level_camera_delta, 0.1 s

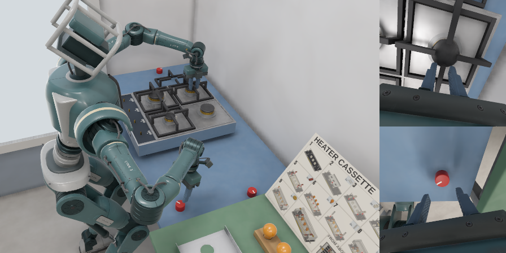R 19 984 835, -17 98 -13, 62 1 -78, 54. L 72 922 1477, -3 100 8, 91 0 41, 25. Base. Camera 1066, 3 62 78, 100 -6 0

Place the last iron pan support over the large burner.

R500500500 L499486501500500500500 B500500500
